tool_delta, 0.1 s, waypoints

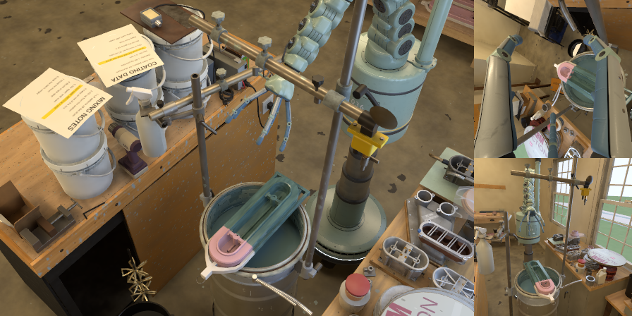R 34 1122 1054, -51 72 -48, 78 62 11, 182, tips 0 -100 191, 95 -31 191, 59 81 192, -59 81 192, -95 -31 192. Camera 1525, -1 76 65, 100 2 0

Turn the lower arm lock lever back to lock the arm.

R496501510497479482500t500500500i500500500m500500500r500500500l500500500
